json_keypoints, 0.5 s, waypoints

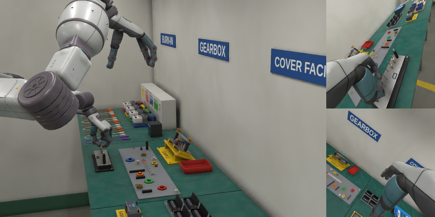R 630 -289 540, 0 0 -100, 100 0 0, 119, tips 21 -14 152, 30 130 154, 6 130 155. L 616 272 68, -2 1 -100, -71 71 2, 0, tips 24 -43 134, 28 -69 136, 8 -55 83. Base. Camera 266 -1655 691, 32 92 -22, 94 -34 -2
{"right": {"points": [629.9, -289.5, 659.9, 560.5, -289.2, 539.8, 699.5, -289.3, 539.9], "thumb": [21.3, -13.6, 151.9], "index": [30.0, 129.6, 153.6], "middle": [5.7, 130.3, 154.5]}, "left": {"points": [618.2, 271.0, 187.6, 608.5, 279.6, 67.8, 622.6, 265.4, 67.4], "thumb": [23.8, -43.5, 133.7], "index": [27.9, -69.1, 135.8], "middle": [8.4, -54.7, 82.6]}, "base": [0.0, 0.0, 0.000]}

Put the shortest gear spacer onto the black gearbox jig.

{"right": {"points": [629.9, -289.5, 659.8, 560.5, -289.2, 539.8, 699.5, -289.3, 539.9]}, "left": {"points": [618.1, 271.1, 174.6, 608.5, 279.7, 54.9, 622.6, 265.5, 54.4], "thumb": [25.8, -47.5, 131.7], "index": [28.3, -66.1, 134.3], "middle": [8.4, -54.7, 82.5]}, "base": [0.1, 0.1, 0.000]}
